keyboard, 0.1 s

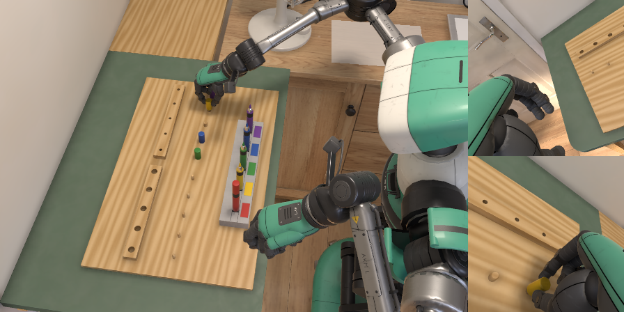R -72 1072 998, -4 100 1, -95 -4 32, 3, tips 15 33 124, 16 60 126, 6 44 71, -10 40 63, -21 39 57. L 75 841 443, 1 100 1, 100 -1 -1, 42, tips 15 -18 124, 23 -75 125, 6 -75 125, -10 -40 66, -21 -39 59. Base. Camera 1121, 0 80 60, 100 0 0

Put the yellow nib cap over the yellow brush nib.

R> d3 r13 s11 x3 little 0 1 -2
